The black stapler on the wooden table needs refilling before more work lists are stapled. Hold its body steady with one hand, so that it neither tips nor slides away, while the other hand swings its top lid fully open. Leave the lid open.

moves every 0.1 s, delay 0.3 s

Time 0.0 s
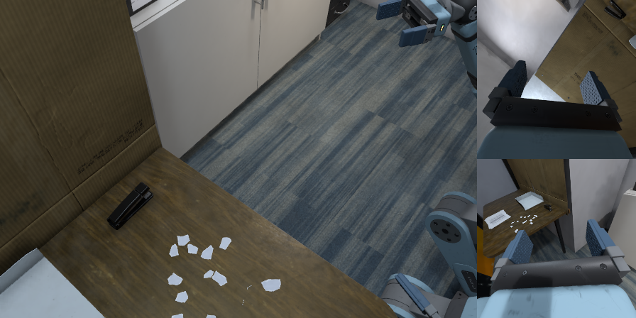C552 R584639450404507472472502596094e690715459 L546641299454507589422544456094e623720251

hold
L495504506496502501500
L487511517490505502500
L478518528483509504500
L471523538477512505500
L468526543474513505500
L469527544474513506500
L470527544474513506500
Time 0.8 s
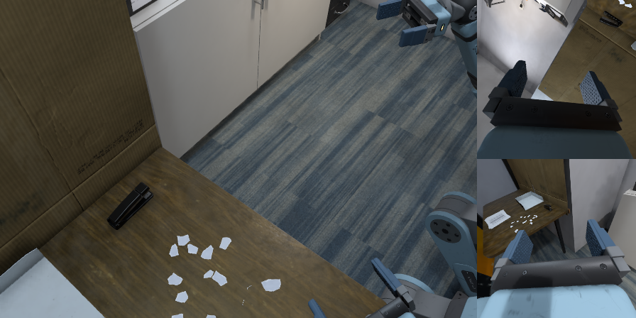C552 R584639450404507472472502596094e690715459 L538646308463523590415532457094e616716246

L470527544473513506500
L471525541475512506500
L474521536478510505500e441450502
L477519532480510505500e447457512
L478517529482509504500e454468521
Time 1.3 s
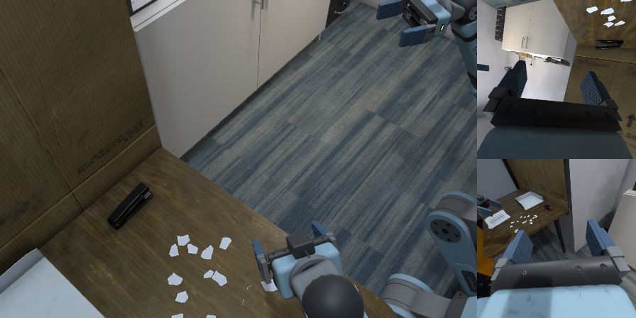C552 R584639450404507472472502596094e689715459 L521662332480563575404504472094e582693232

L478516527483508504500e463489535
L478516527483508504500e468502544
L475518531481510505500e468503552
L471520535478512505500e468501560
L468522538476513506500e470498566
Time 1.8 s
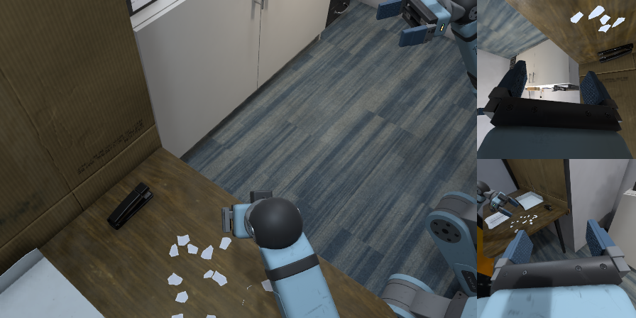C552 R584639449404507472472502596094e689715459 L508672349486585551401490490094e554674241

L465523538474513506500e473494568
L462523537473513506500e477489568
L460522537473514507500e480481566
L457522535473514507500e482471563
L455522532473514507500e485465564
